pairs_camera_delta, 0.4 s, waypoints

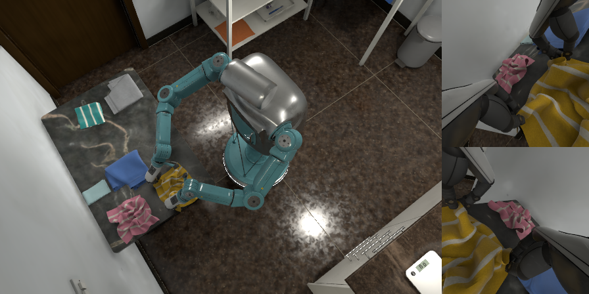R -329 169 1690, 3 37 93, -71 66 -24, 1, tips 15 35 124, 21 51 125, 3 51 125. L -226 287 1640, 4 37 93, 90 -41 13, 0, tips 15 -37 124, 21 -50 125, 4 -49 124. Base. Camera 2409, -3 -37 -93

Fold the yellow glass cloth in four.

R: position x=-6 y=-34 z=-42 rotation rx=-0.3 ry=-0.5 rz=-0.9 grip=-1 thumb thumb_x=+2 thumb_y=+12 thumb_z=-4 index index_x=-1 index_y=-8 index_z=-3 middle middle_x=+0 middle_y=-3 middle_z=-2 | L: position x=-2 y=-22 z=-47 rotation rx=+0.1 ry=-0.3 rz=-0.3 thumb thumb_x=+1 thumb_y=-11 thumb_z=-4 index index_x=-1 index_y=+8 index_z=-3 middle middle_x=+0 middle_y=+2 middle_z=-1 | base forward=+0 left=+0 turn_left=+0.0
